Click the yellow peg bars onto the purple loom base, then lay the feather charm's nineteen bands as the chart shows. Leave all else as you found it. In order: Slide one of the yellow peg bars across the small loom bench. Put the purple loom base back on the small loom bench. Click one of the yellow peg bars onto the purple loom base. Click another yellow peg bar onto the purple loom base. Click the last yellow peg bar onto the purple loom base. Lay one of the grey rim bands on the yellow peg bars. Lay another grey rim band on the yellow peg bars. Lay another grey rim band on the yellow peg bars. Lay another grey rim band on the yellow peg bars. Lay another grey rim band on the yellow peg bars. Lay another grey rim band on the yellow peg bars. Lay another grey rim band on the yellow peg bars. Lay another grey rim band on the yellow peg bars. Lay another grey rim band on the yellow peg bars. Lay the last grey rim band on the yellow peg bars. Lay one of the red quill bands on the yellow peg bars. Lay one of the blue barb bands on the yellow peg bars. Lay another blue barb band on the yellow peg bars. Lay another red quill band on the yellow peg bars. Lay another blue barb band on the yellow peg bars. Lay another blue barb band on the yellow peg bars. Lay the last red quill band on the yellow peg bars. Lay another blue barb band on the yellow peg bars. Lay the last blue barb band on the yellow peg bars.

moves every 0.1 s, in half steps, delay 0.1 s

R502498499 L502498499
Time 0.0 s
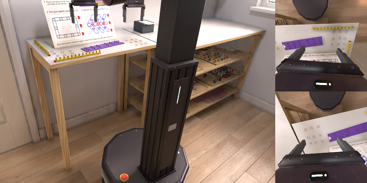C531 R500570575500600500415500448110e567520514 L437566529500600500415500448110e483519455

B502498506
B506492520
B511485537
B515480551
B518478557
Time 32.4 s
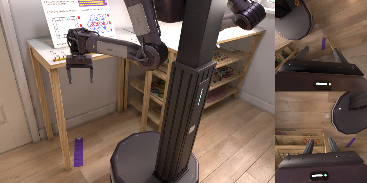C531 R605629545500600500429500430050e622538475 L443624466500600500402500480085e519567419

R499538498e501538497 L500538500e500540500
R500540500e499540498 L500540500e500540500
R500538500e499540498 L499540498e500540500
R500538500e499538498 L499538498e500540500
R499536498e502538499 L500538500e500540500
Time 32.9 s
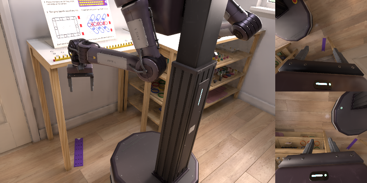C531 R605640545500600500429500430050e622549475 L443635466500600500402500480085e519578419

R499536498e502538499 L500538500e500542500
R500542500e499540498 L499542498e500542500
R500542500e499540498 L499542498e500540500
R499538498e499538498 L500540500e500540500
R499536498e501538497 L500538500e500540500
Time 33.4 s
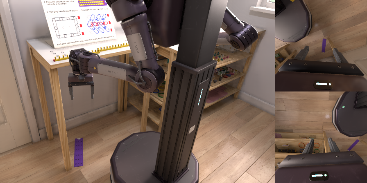C531 R605651545500600500429500429050e622560475 L443646466500600500402500480085e519589419

R500538500e502538499 L499536498e500540500
R500538500e500538500 L499536498e500540500
R500536500e499538498 L502538499e500540500
R500540500e499540498 L502542499e500540500
R500540500e499538498 L499540498e500540500
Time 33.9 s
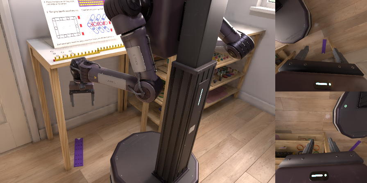C531 R605662545500600500429500430050e622571475 L443657466500600500402500480085e519600419

R499536498e502536499 L499538498e500540500
R499536498e501538497 L500538500e500540500
R500540500e499540498 L500540500e500540500
R500538500e500538500 L500538500e498540501
R500536500e502538499 L499536498e500540500
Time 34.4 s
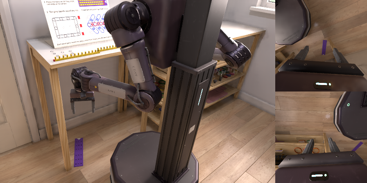C531 R605672545500600500429500430050e622582475 L443668466500600500402500480085e519611419

R500540500e499540498 L499540498e500540500
R499538498e499538498 L500540500e500540500
R499538498e501538497 L500538500e500540500
R500540500e499538498 L500540500e500540500
R500538500e500538500 L500540500e500540500
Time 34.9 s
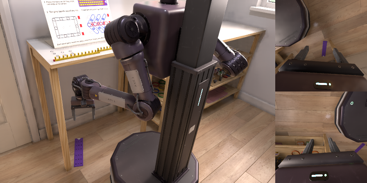C531 R605683545500600500429500429050e622593475 L443679466500600500402500480085e519622420

R500538500e502538499 L499538498e500540500
R500538500e501538497 L499538498e500540500
R499536498e501538497 L502538499e500540500
R499530498e502536499 L500532500e501540502
R500524500e502532499 L500524500e503538505
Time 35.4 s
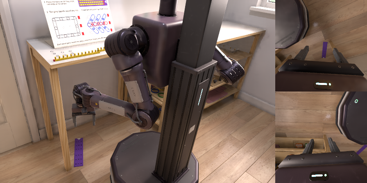C531 R604694545500600500429500430050e622604475 L443689466500600500402500480085e519633420

R500518500e502524499 L500518500e500526504
R500510500e500512500 L499512498e500514500
R502504499 L499506498e499504498
hold
hold
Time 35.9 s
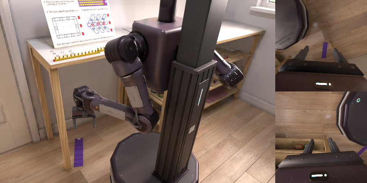C531 R605696545500600500429500429050e623607475 L443691466500600500402500480085e519636420

hold
R498502501 L500502500
R498506501e499506498 L500506500e500506500
R499512498e499512498 L500514500e500514500
R499520498e501520497 L499520498e500522500
R500526500e501526497 L499526498e500528500
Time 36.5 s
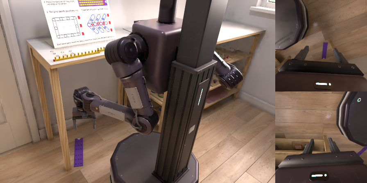C531 R605699545500600500429500430050e623610475 L443694466500600500402500480085e519639420

R500532500e499534498 L500534500e500534500
R500538500e499538498 L500540500e500538500
R500544500e499540498 L500544500e499540498
R500548500e499540498 L500548500e498540497
R500544500e499540498 L500546500e498540497
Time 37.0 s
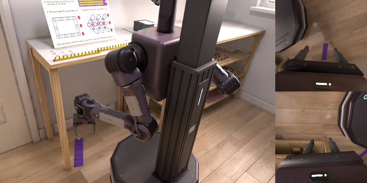C531 R605711545500600500429500429050e622620475 L443706466500600500402500480085e519649420

R500540500e499538498 L499540498e500540500
R500536500e499538498 L499536498e501538502
R499538498e499538498 L500538500e500538500
R499536498e501536497 L500538500e500540500
R500538500e502538499 L500538500e500540500
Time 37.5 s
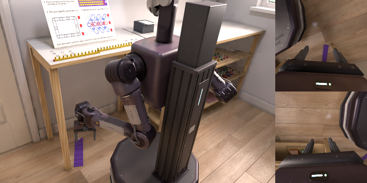C531 R605721545500600500429500430050e622631475 L443717466500600500402500480085e519660420

R500540500e500540500 L500540500e500540500
R500538500e499538498 L500540500e500540500
R500536500e501538497 L499538498e500540500
R500540500e500538500 L499540498e500540500
R500540500e500538500 L502540499e500540500
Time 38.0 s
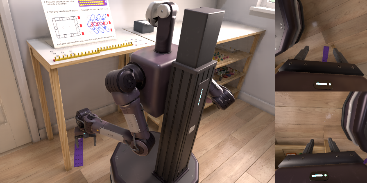C531 R605733545500600500429500430050e622642475 L443728466500600500402500480085e519671420

R500538500e499538498 L500538500e500540500
R500536500e499538498 L500538500e500540500
R500536500e499538498 L500538500e500540500
R500538500e501538497 L500538500e500540500
R500538500e502538499 L500538500e500540500
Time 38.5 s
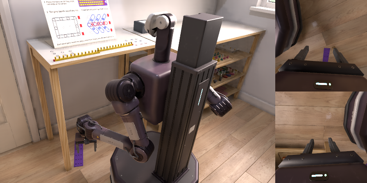C531 R605743545500600500429500430050e622653475 L443739466500600500402500480085e519682420

R499538498e502538499 L500538500e500540500
R500540500e499540498 L500542500e499540498
R500540500e499540498 L500540500e499540498
R500538500e499538498 L499538498e500540500
R500538500e499538498 L499540498e500540500
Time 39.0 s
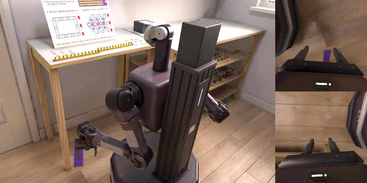C531 R605754545500600500429500430050e622664475 L443749466500600500402500480085e519692419

R500538500e502538499 L500538500e500540500
R500538500e502538499 L500538500e500540500
R500536500e501538497 L500538500e501540502
R500540500e499540498 L500540500e500540500
R500540500e499540498 L500540500e500540500
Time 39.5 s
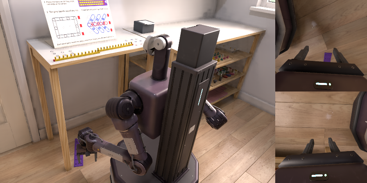C531 R605765545500600500429500429050e622675475 L443760466500600500402500480085e519703419

R500538500e501538497 L502538499e500540500
R500536500e502538499 L500538500e500540500
R500540500e500540500 L500540500e500540500
R500538500e499538498 L500540500e500540500
R499538498e499538498 L500538500e500540500
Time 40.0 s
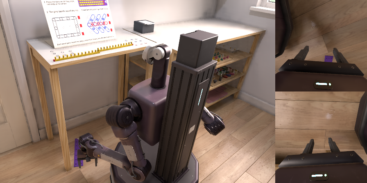C531 R605776545500600500429500429050e622686475 L443771466500600500402500480085e519714419

R500538500e502538499 L500538500e500540500
R500536500e502538499 L500536500e501540502
R500528500e502536499 L500530500e502540503
R500522500e502530499 L499524498e502534503
R500516500e502520499 L499516498e501522502
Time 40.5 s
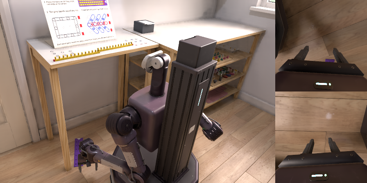C531 R605785545500600500429500430050e622694475 L443780466500600500402500480085e519723420

R500508500 L500508500e500510500
hold
hold
L500502500
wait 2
R500496500 L500496500
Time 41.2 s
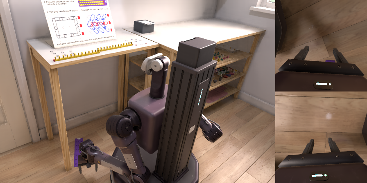C531 R605786545500600500429500429050e623697475 L443781466500600500402500480085e519726420

R500484500e499482498 L500484500e500484500
R500470500e499468498 L500472500e497468499
R500466500e499464498 L500468500e499462498
R500474500e499472498 L500474500e499472498
hold
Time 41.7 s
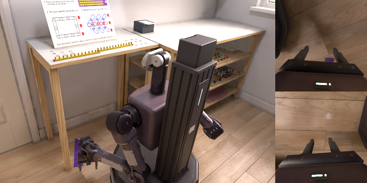C531 R605779545500600500429500429050e623690475 L443774466500600500402500480085e519719420

hold
hold
hold
L499500503
L497506518
L493512537
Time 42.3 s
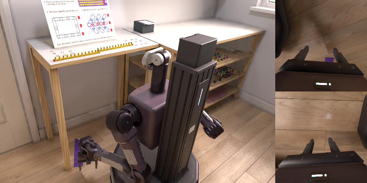C531 R605779545500600500429500429050e623690475 L443775467500600500402500480085e518720420

L489518563
L488524583500498500500
L485526589
L482526589
L475526586
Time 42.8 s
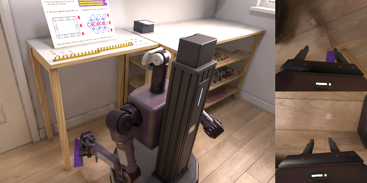C531 R605779545500600500429500430050e623690475 L439781487500600499402500479085e501725425

L468524581
L458524577
L450524575
L444526572
L442524569
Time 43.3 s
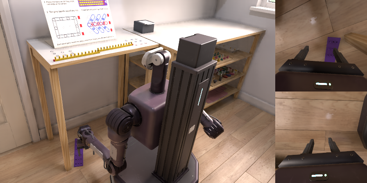C531 R605779545500600500429500429050e623690475 L429788509500600499402500479085e482725441

L439524568
L441524567
L448524560
L458524550
L476520529
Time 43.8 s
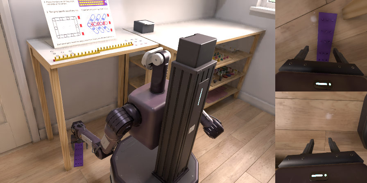C531 R605779545500600500429500429050e623690475 L413796527500600499402500479085e465715460

L492514510
hold
hold
hold
hold
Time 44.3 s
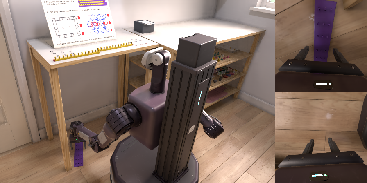C531 R605779545500600500429500429050e623690475 L411798529500600500402500479085e463714462

hold
L501506497500498500500
L500514496
L497520495
L499524494502500499500
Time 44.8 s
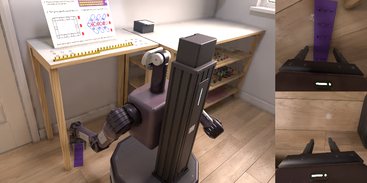C531 R605779545500600500429500430050e623690475 L411801528500600500402500478085e463713463

L500522496
L499518498
L500512500
L501510502
hold
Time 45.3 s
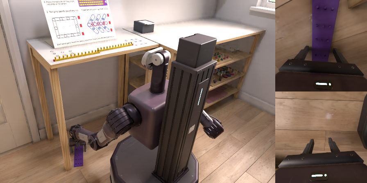C531 R605779545500600500429500429050e623690475 L411806528500600500403500478085e461711464

hold
L500504500500500500460
L500504500500500500460
L500504500502500499460
hold
